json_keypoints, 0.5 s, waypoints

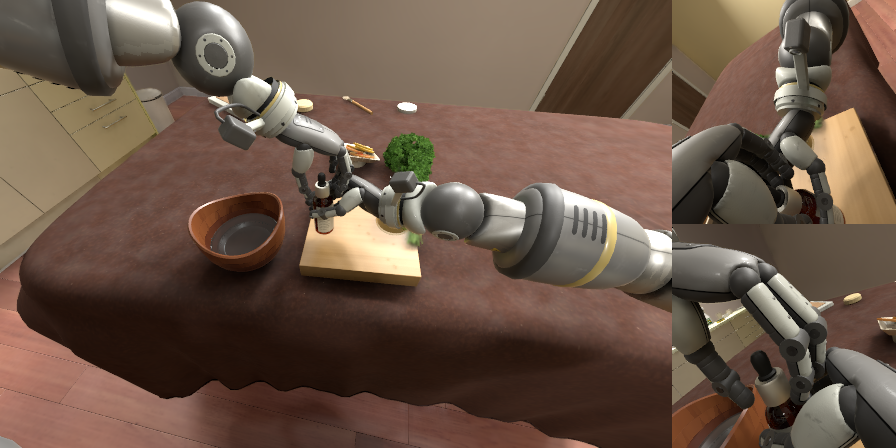R 576 65 104, -23 89 -39, 97 26 2, 10, tips 13 24 103, 18 47 105, 3 47 106, -10 54 102, -24 52 92. L 572 48 142, -4 -1 -100, -37 93 0, 31, tips 12 -17 105, 18 -61 105, 3 -62 105, -8 -64 103, -23 -63 92. Camera 286 7 384, 67 5 -74, 8 -100 0
{"right": {"points": [603.4, -42.3, 150.3, 561.1, 60.9, 103.3, 590.5, 68.8, 104.0], "thumb": [13.4, 23.8, 103.4], "index": [18.2, 47.2, 105.2], "middle": [3.2, 46.6, 105.9], "ring": [-10.0, 54.1, 101.6], "little": [-23.9, 52.1, 92.0]}, "left": {"points": [577.0, 49.8, 262.1, 562.6, 72.2, 142.3, 581.5, 24.4, 142.1], "thumb": [12.4, -17.4, 104.6], "index": [17.7, -61.3, 105.1], "middle": [3.3, -61.5, 105.4], "ring": [-8.4, -64.1, 102.6], "little": [-23.3, -63.4, 91.9]}}

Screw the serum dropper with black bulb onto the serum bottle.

{"right": {"points": [601.9, -44.0, 150.4, 564.8, 60.9, 104.4, 584.2, 66.0, 104.8], "thumb": [14.2, 37.3, 99.9], "index": [17.3, 37.7, 101.9], "middle": [3.5, 41.9, 103.6], "ring": [-9.9, 53.2, 101.4], "little": [-22.7, 50.5, 91.7]}, "left": {"points": [580.4, 52.2, 261.3, 562.0, 61.8, 141.9, 587.7, 38.8, 141.1], "thumb": [12.6, -26.4, 104.6], "index": [17.7, -53.8, 105.1], "middle": [3.3, -51.7, 105.4], "ring": [-10.5, -52.0, 102.4], "little": [-23.2, -53.8, 91.9]}}
